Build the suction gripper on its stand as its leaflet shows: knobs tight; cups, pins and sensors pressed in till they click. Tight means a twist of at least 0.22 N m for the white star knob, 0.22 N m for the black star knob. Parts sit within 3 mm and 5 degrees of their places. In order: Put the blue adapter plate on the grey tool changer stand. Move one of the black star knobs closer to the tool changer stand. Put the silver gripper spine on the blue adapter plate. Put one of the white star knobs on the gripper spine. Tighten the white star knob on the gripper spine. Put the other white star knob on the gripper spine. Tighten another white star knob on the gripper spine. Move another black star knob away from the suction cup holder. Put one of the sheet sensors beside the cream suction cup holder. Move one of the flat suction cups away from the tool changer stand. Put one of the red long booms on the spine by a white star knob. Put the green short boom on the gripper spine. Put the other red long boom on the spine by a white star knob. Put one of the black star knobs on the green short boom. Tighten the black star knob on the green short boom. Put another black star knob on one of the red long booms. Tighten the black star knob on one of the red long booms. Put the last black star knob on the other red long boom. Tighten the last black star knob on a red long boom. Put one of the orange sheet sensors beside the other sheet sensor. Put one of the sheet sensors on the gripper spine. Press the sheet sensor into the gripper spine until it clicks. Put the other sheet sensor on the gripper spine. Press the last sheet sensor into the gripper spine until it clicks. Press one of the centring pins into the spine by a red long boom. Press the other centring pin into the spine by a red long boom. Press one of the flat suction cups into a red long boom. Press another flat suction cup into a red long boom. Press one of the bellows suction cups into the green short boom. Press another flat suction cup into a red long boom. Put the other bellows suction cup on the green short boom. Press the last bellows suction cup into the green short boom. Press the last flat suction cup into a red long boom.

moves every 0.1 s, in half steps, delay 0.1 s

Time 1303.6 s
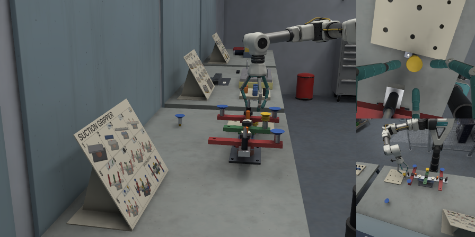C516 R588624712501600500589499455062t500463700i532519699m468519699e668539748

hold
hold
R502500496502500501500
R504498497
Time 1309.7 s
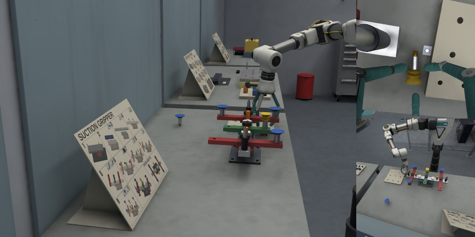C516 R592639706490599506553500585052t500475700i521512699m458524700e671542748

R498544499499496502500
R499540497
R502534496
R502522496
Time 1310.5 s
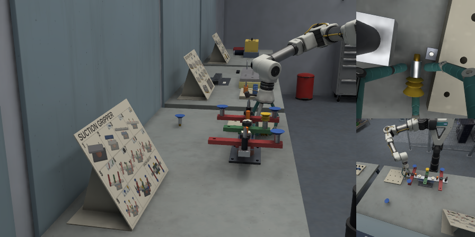C516 R592650706490599505551501586052t500475700i521512699m458524700e669545747

hold
Rt500506501i495498502
hold
Rt500507500i494497501
Rt500507499i492495499
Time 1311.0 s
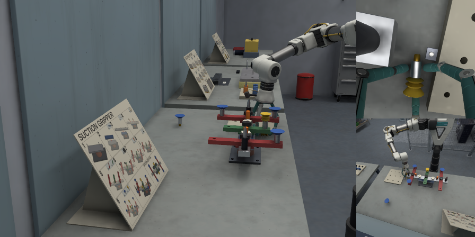C516 R592650706490599505551501586047t500480700i518511701m458524700e669545747

Ri492495498
Rt500506499i492494498
Rt500508499i492494498
Rt500510498
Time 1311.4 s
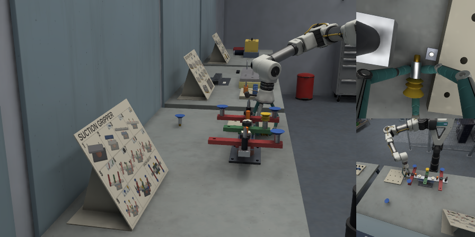C516 R592650706490599505551501586041t500484700i514509701m458524700e669545747

Rt500511497
Rt500510496
Rt500508497
hold
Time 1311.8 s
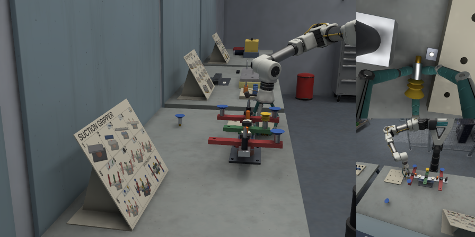C516 R592650706490599505551501586039t500488700i513512702m458524700e669545747

hold
Rt500496501i492488496
Rt500494501
Rt500493501
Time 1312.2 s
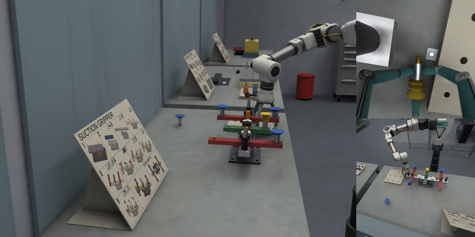C516 R592650706490599505551501586039t500488699i513511702m458524700e669545747

Rt500499500i493492497
Rt500507499i494492497
Rt500511498i494492497
hold
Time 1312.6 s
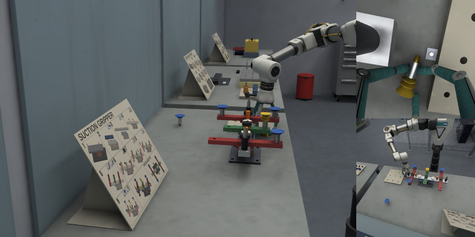C516 R592650706490599505551501586040t500480701i509505700m458524700e669545747

Rt500510497
Rt500513496
hold
Rt500513496
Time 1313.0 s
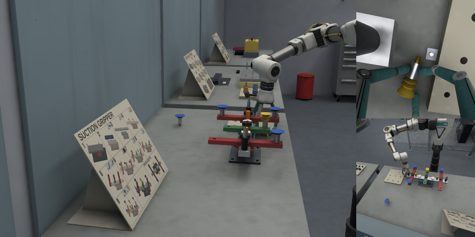C516 R592650706490599505551501586038t500482701i508506700m458524700e669545747

Rt500513496
hold
hold
R501492498
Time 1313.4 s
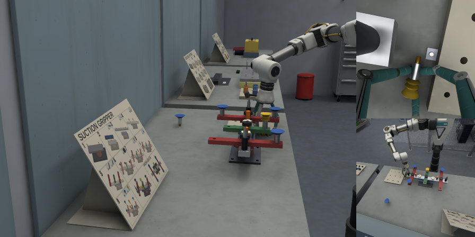C516 R592650706490599505551501586038t500486700i510508700m458524700e669545747

R501484498
R501466498
R502450496
R502444496
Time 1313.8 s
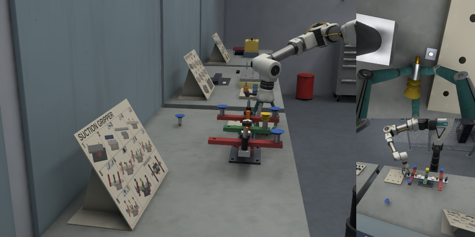C516 R592648706490599505551501586037t500487699i511508701m458524700e669544748

R502448496
R504464497
R501480498
hold
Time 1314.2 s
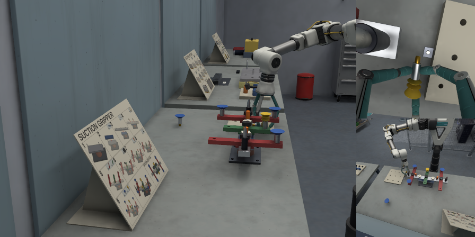C516 R592640706489599505551501586037t500487699i511508701m458524700e671542748

hold
hold
R501468498496512500500
R502436501488524501500
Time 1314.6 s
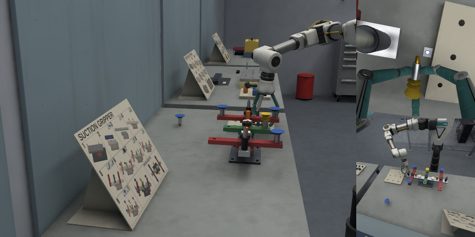C516 R592639706490599505551501586037t500487699i511508701m458524700e671542748

R502398501479538501500
R502376501475548501500
R496360503470556498500
R486360506469562495500
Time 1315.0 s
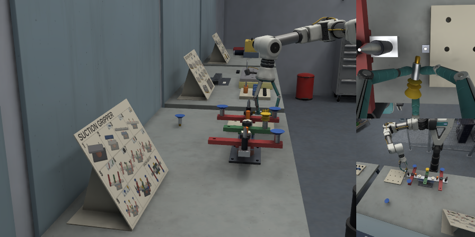C516 R592623706489599496569510572037t500487699i511508701m458524700e677539749

R461374510464568491500
R434400516463572488500e470488501
R404444521463570485500
R386484525465566485500
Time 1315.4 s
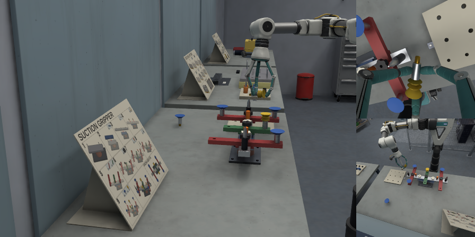C516 R585604707490597480591517537037t500487699i511509701m458524700e678536749

R389528524468560484500
R404556521471556483500
R429574516472552484500
R453582510474546485500
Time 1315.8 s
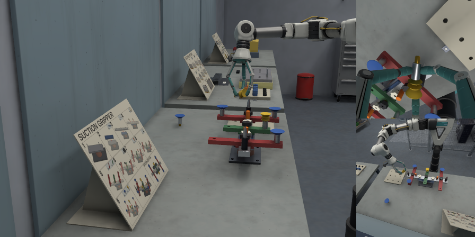C516 R567608710490593465599511501037t500488699i511509701m458524700e664538747

R472582506479540485500
R487580504482536486500
R495576502484532487500
R500572500486528488500
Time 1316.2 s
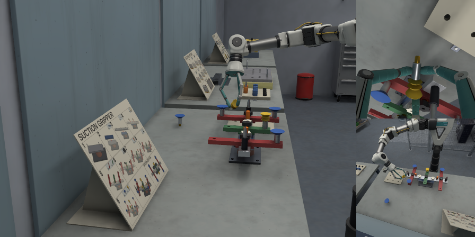C516 R561622711490589455597500477037t500488699i511509701m458524700e658544745

R503570499486526488500
R503568499487524486500
R503568499487524486500e485530490
R503568499487524486500e483530489
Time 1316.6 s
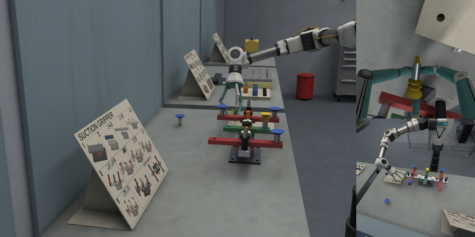C516 R561634711489586449592490463037t500488699i511509701m458524700e657550744

R503564499488522489500
R503556499489520490500
R503536499
R501516498497506496500
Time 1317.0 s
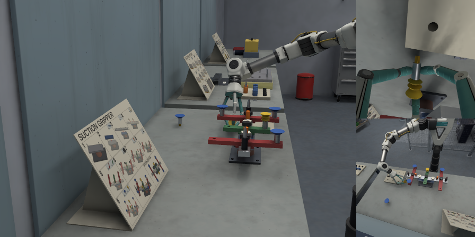C516 R561644711489582445586480453037t500488699i511509701m458524700e655554742

R501502498
hold
hold
R504496509
R505496521
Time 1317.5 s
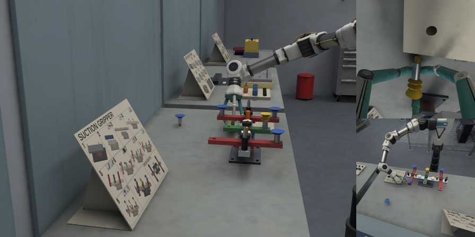C516 R561646711489582444585479452037t500488699i511509701m458524700e654556742

R504494522505500498500
R503492515513500497500
R502490505521500495500
R502488501525500495500
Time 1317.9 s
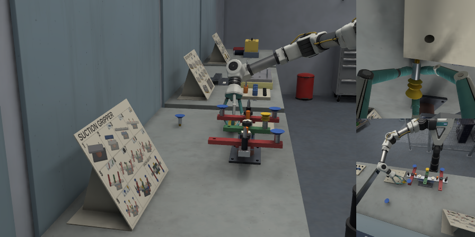C516 R562646715489584446585479452037t500488699i511509701m458524700e654555742

R503490499525500495500
R503490499524500497500
R503492499524500497500
R501492498525500495500
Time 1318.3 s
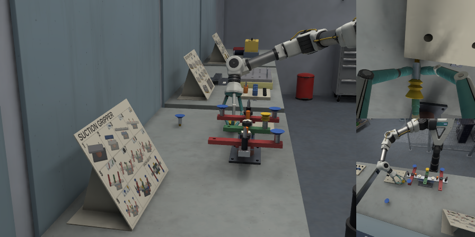C516 R562645716492590458585484449037t500488699i511509701m458525700e653551743

R501492498528500494500
R502492496526500493500
R502492496525498495500
R503492499522500496500
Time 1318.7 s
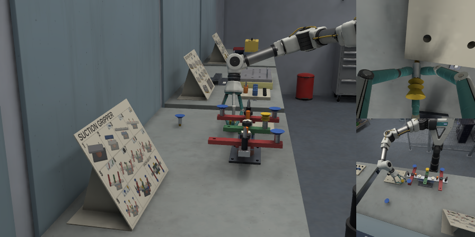C516 R562644716494596472584489447037t500488699i510510701m458525700e652548743

R503494499522500496500
R501494498524500497500
R502494496525500495500
R502494496523500494500
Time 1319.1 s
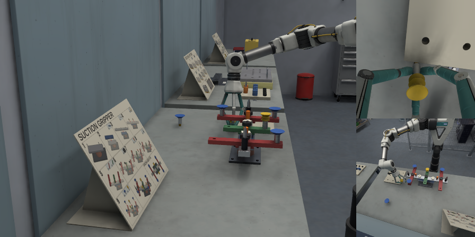C516 R562644718497599484584494446037t500488699i510510701m458525700e649546742

R502496496521500495500
R501494498520500497500
R500490496
R500480491
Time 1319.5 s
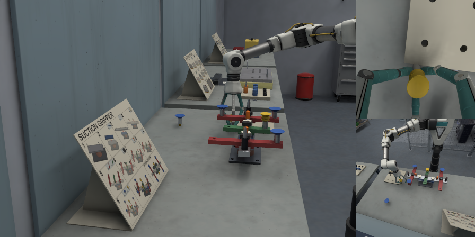C516 R562644718500600497584499445037t500488699i510510701m458525700e646544741

R500468491
R502460492
R503466495
hold
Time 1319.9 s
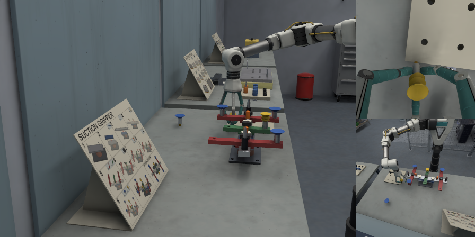C516 R562640718500600500584500445037t500488699i511509701m458525700e645543741

hold
hold
hold
R502468496498496499500e497484501
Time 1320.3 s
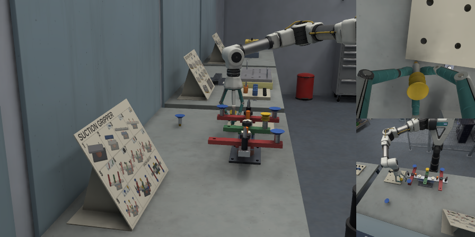C516 R562638717500600500584500446037t500488699i511509701m458525700e645542741

R500436496496492498500e501474503
R498396495493486496500
R497374487492482494500
R495368466490480493500
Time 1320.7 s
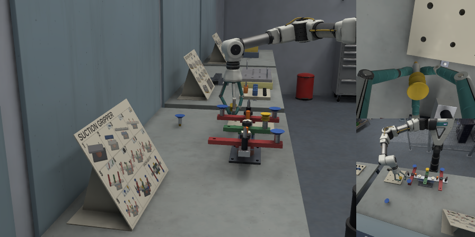C516 R562627717501600497587498450037t500488699i511509701m458525700e646538742

R492376440488478492500
R485400410488478494500
R484426386488478494500
R481452369489478495500
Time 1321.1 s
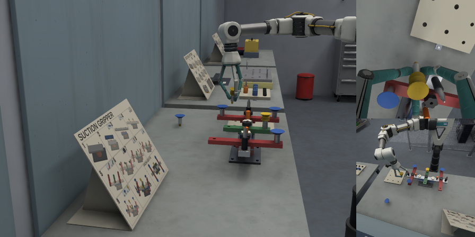C516 R560608707506599491592491461037t500488699i511509701m458525700e642533740

R481470360489480495500
R479478357489482495500e430496457
R479482357488482496500
R479482357488482496500
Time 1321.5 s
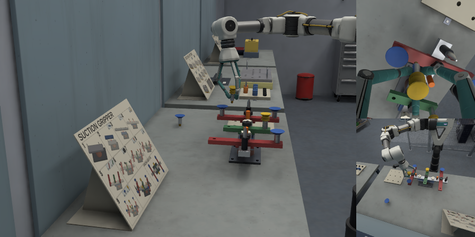C516 R557603684510599486595486473037t500488699i511509701m458525700e631532734

R480484358487482498500
R480494362487482498500
R482508372487482498500
R485532393486482497500
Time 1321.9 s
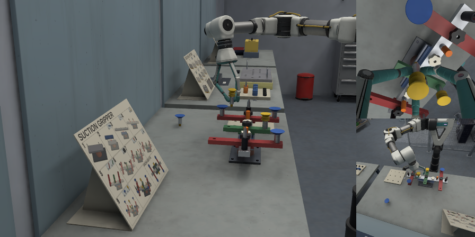C516 R554601660513597481597484484037t500488699i511509701m458525700e619532725

R489552416486482497500
R495564448489484499500
R498560472491488500500
R500540491
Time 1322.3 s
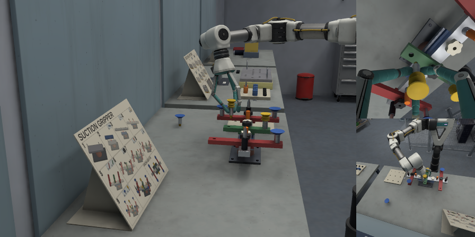C516 R552610647517595476598481495037t500488699i511509701m458525700e611538717

R502520496
hold
hold
hold
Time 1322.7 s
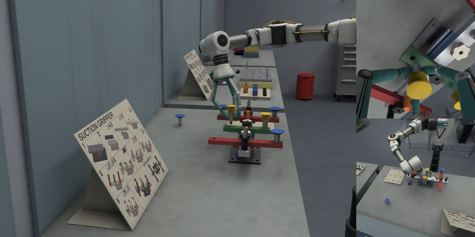C516 R552614646518595474598481497039t500488699i513511702m458525700e611541717

R493502496506500501500
R487506495510500498500
R487508495510500498500
R493508496
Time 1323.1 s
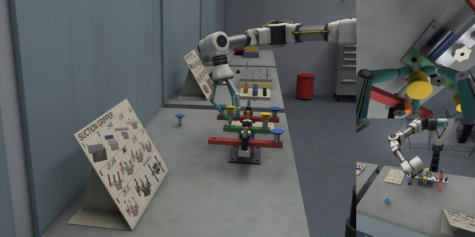C516 R550615646518596477598481497040t500487699i513511702m458525700e610541715

R499508497
R501510498
R501510498
R501510498
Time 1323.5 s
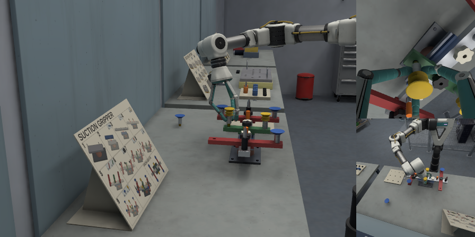C516 R550617646519596479598480497040t500487699i513511702m458525700e608541713

hold
hold
hold
hold
hold
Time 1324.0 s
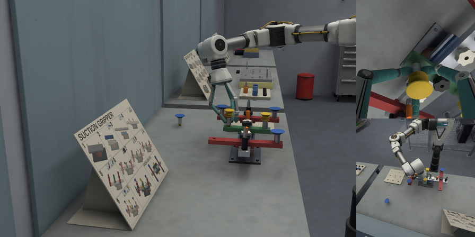C516 R549618646518596479598480497040t500487699i513511702m458525700e608542713

R502498496t500499500i495493498
Rt500500499i500500501
Rt500499500i501501500m499501500
Ri502501500m498501500
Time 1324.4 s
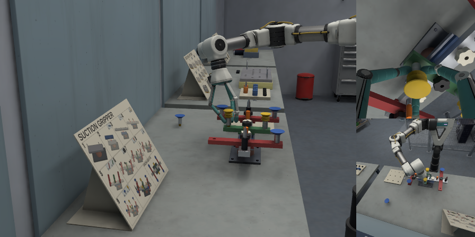C516 R549618646518596479598480497041t500485700i513511702m458525700e608542713

Rt500499500i502500499m497502500
Rt500498500i502501499m497502500
Rt500488500i509504499m493504500
Rt500485500i512505498m495502500
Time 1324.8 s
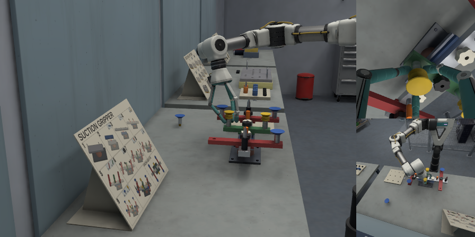C516 R549618646518596479598480496046t500484699i516512702m455526700e608542713

Rt500488500i510503499m498501500
Ri505501499m502499500
Rm504498500
Rt500499500m504498500
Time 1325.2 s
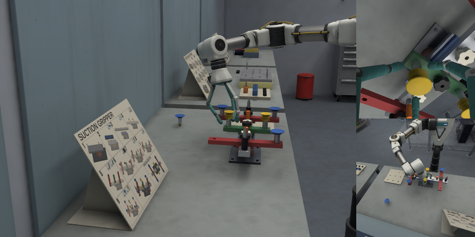C516 R549618646518596479598480496066t500469699i527516700m452528700e608542713

Ri500499500m504497500
Rm504498500
Rm504498500
Rm504498500
Rm504497500
Rm504497500
Rm504497500
Rm504498500
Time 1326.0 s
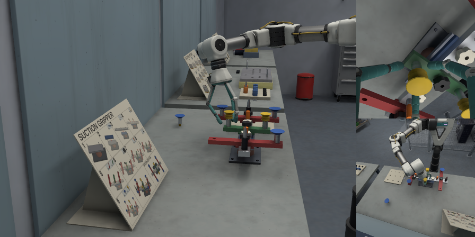C516 R549618646518596479598480497059t500469699i527516700m461522700e608542713

Rm504498500
Rm504498500
Rm504498500
Rm504498500
R504498497504500505500m505498500
R505500498511500510500m505497500
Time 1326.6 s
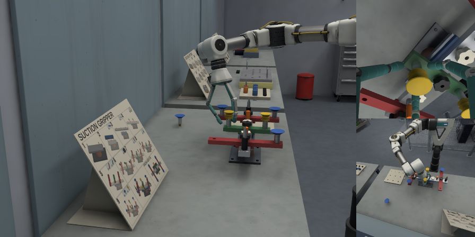C516 R549618646518596479598480496054t500469699i527516700m468518700e608542713

R506502496520500517500
R509504496528498523500
R510506494529498526500e496462498
R510506494527500523500e498470499
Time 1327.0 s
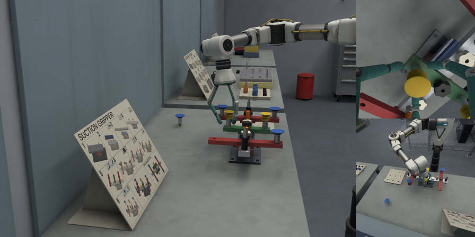C516 R550619647509599490599491495050t500469699i528516700m473516700e609539714

R506502496517500515500e500482500
R504500497509500509500
hold
hold
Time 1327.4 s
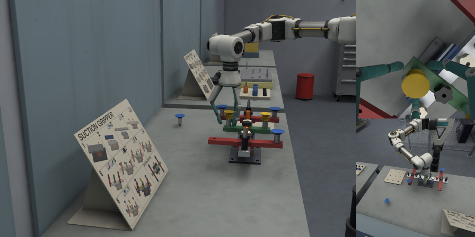C516 R550620647500600500600500495050t500469699i528516700m473516700e608535713

hold
Rt500503500i497498500m503498500
Rt500508500i492496500m508496500
Rt500512500i489494500m511494500
Rt500512500i489494500m511494500
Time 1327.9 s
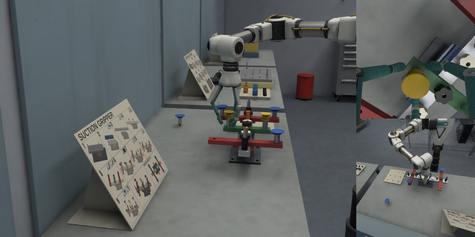C516 R550620647499600500600501495039t500474699i522513700m478513700e608535713

Rt500511500i490494500m510494500
Rt500507498i491495497m509494497
Rt500501500i498499500m502499500
Rt500506498i491495497m508495497
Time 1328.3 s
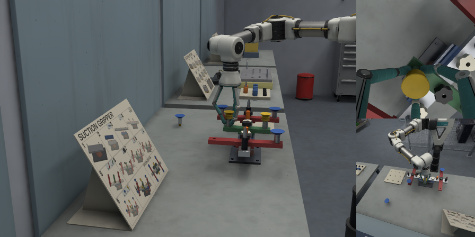C516 R550620647499600500600501495017t500485699i513507700m488507699e608535713

Rt500517495i479488492m520489492
Rt500526489i467481483m532482483
R502498496t500527489i466480482m534481482
R502508496i466479481
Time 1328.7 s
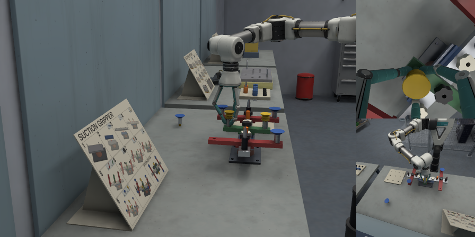C516 R550620647499600500600501495014t500487698i511508699m489507699e608535713

R502520496t500525490m533480483
R503528499
R503536499i467478482
R503536499501500498500i467480483
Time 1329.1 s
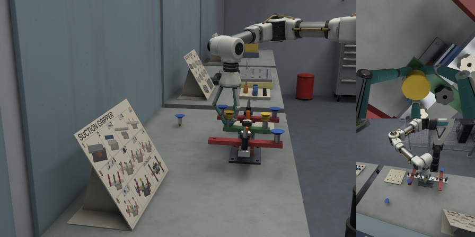C516 R550621647499600500600501495013t500488698i511508699m489507699e608535713

hold
hold
R503532499
hold
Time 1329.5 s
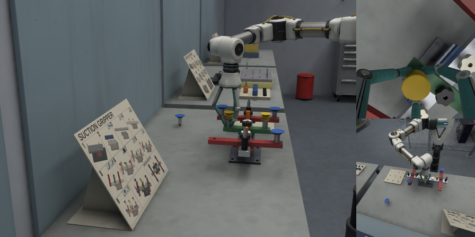C516 R550621647499600500600501495013t500488698i512508698m490507698e608536713

hold
R504518497
R504506497
R502494496
R503486495
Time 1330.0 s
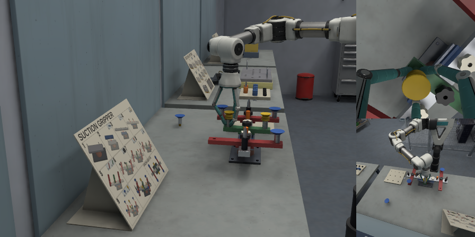C516 R550621647500600500600500495013t500488698i512508699m490507698e608536713

R503486495
R503486495
hold
hold
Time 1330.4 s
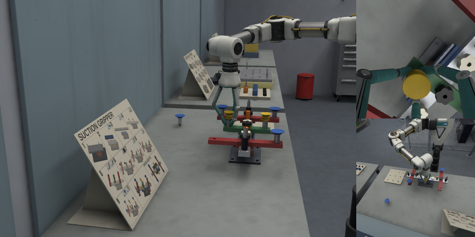C516 R550621647500600500600500495013t500488698i512508699m490507699e608535713

Rt500513496i482489493m517490493
R502486496t500501500i499500500m501500500
R502484496t500499500i501500500m499500500
Rt500499499i501500499m499500499
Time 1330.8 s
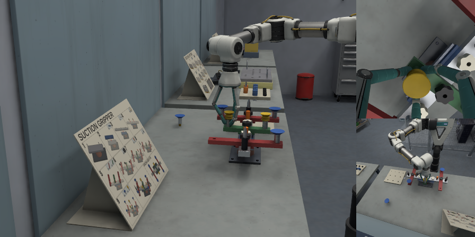C516 R549620647500600500600500495016t500487699i513509700m489508700e608535713

R504492497t500498499i501500499m498501499
Rt500498499
R501496498t500491500i507504499m491505500
Rt500483501i513507500m487507501
